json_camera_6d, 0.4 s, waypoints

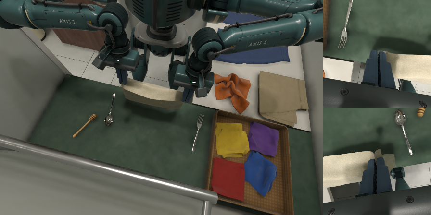R -139 -98 537, -10 57 81, -97 -22 4, 2. L 86 -33 525, -10 56 82, -97 -25 5, 2. Base. Camera 1530, 5 -36 -93
{"right": {"position": [-0.139, -0.098, 0.537], "rotation": [-0.205, 0.789, -0.579, -0.974, -0.225, 0.038], "gripper": 0.002}, "left": {"position": [0.086, -0.033, 0.525], "rotation": [-0.237, 0.791, -0.565, -0.966, -0.252, 0.052], "gripper": 0.002}, "base": [0.000, 0.000, 0.000]}

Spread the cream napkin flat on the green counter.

{"right": {"position": [-0.154, -0.052, 0.561], "rotation": [-0.204, 0.789, -0.579, -0.974, -0.224, 0.038], "gripper": 0.005}, "left": {"position": [0.071, 0.013, 0.550], "rotation": [-0.238, 0.790, -0.565, -0.966, -0.254, 0.052], "gripper": 0.000}, "base": [0.000, 0.000, 0.000]}
